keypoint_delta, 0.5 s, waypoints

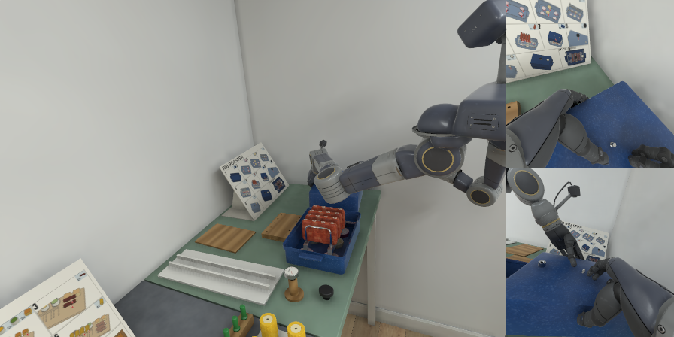R 398 568 1283, -64 77 -6, -63 -48 61, 73, tips 9 0 124, 24 88 125, 6 88 125, -10 40 66, -22 39 60. L 272 562 1316, 61 71 34, 70 -29 -65, 96, tips 15 13 122, 21 -109 123, 4 -110 125, -12 -108 121, -28 -102 103. Base. Camera 694, -4 33 94, 99 13 0

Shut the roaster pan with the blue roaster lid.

R496411500483491512505502494t512534496i500500500m500501500r500500500l500500500 L515417501499497496511498493t500499500i501520506m501518502r501507502l500497498 B500500500
